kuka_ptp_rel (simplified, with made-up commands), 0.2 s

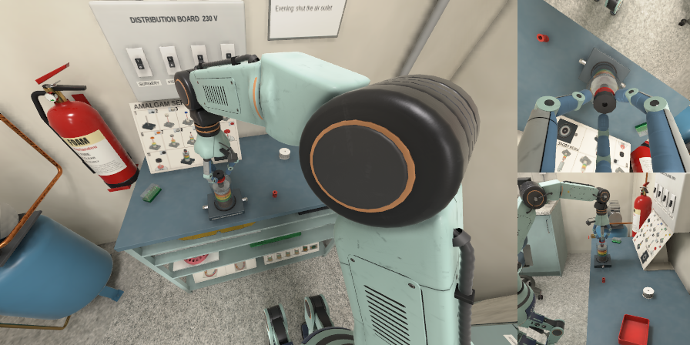R joints -29 17 77 -5 76 -63, 453 243 185, 0 1 -100, -6 100 1, 41, tips 0 -28 146, 24 13 146, -25 14 146. Torso joints 161. Base. Head -11 46. Camera 60 194 573, 68 -14 -72, -20 -98 0

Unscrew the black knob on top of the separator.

PTP_REL {A1 -0.15, A2 -0.09, A3 0.19, A4 -0.30, A5 -0.26, A6 26.11}
GRIP(41.8)
SET_thumb({thumb_x 0.0, thumb_y -1.1, thumb_z 0.1})
